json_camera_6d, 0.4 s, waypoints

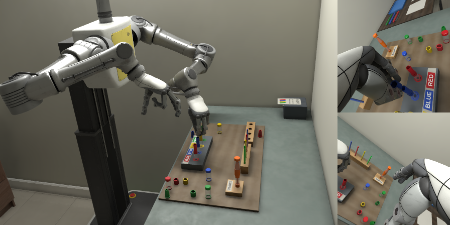R -28 -4 1133, 10 90 42, 96 4 -29, 104, tips 9 -10 133, 26 112 135, 7 113 135, -11 43 71. L 125 79 1356, 10 91 41, -40 -34 85, 12, tips 16 -36 135, 26 -65 135, 7 -64 135, -11 -47 60. Camera 793, -10 -90 -42
{"right": {"position": [-0.028, -0.004, 1.133], "rotation": [0.279, -0.430, 0.859, 0.956, 0.035, -0.293], "gripper": 0.104, "thumb": [0.009, -0.010, 0.133], "index": [0.026, 0.112, 0.135], "middle": [0.007, 0.113, 0.135], "ring": [-0.011, 0.043, 0.071]}, "left": {"position": [0.125, 0.079, 1.356], "rotation": [-0.910, 0.252, -0.329, -0.401, -0.338, 0.851], "gripper": 0.012, "thumb": [0.016, -0.036, 0.135], "index": [0.026, -0.065, 0.135], "middle": [0.007, -0.064, 0.135], "ring": [-0.011, -0.047, 0.060]}}

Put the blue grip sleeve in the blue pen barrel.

{"right": {"position": [-0.028, -0.004, 1.133], "rotation": [0.280, -0.429, 0.859, 0.955, 0.035, -0.294], "gripper": 0.104, "thumb": [0.009, -0.010, 0.133], "index": [0.026, 0.112, 0.135], "middle": [0.007, 0.113, 0.135], "ring": [-0.012, 0.044, 0.072]}, "left": {"position": [0.122, 0.081, 1.356], "rotation": [-0.911, 0.252, -0.328, -0.400, -0.338, 0.852], "gripper": 0.000, "thumb": [0.016, -0.046, 0.132], "index": [0.025, -0.060, 0.134], "middle": [0.006, -0.059, 0.133], "ring": [-0.011, -0.047, 0.060]}}
